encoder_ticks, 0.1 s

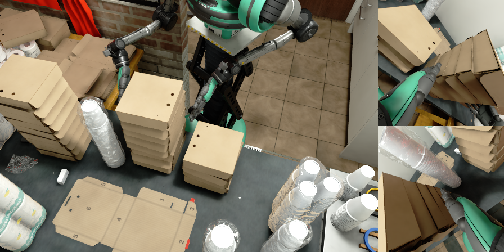R joints 5 13 -9 104 57 -75 62, 436 -32 263, -20 94 -26, 75 -3 -66, 28, tips 56 104 74, 26 141 101, 5 154 102, -18 145 98, -40 123 85. L joints -55 10 -16 137 -20 -20 126, 291 87 245, 65 -74 -18, -56 -63 54, 29, tips 55 -104 75, 26 -141 100, 5 -154 102, -18 -145 98, -39 -121 88. Torso joints 447. Base. Camera 818 673 1192, -38 -41 -83, -72 70 -2
2106,2193,1940,3228,2694,1193,2756,28,56,104,74,26,141,101,5,154,102,-18,145,98,-40,123,85,1421,2166,1869,3604,1821,1823,3479,29,55,-104,75,26,-141,100,5,-154,102,-18,-145,98,-39,-121,88,447,0,0,2048

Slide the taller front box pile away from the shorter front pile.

2108,2202,1937,3234,2700,1195,2764,28,56,104,74,27,143,97,5,154,102,-18,145,98,-40,124,85,1408,2134,1878,3610,1886,1830,3390,29,56,-104,75,26,-144,97,5,-153,102,-18,-145,97,-40,-122,85,433,0,0,2048
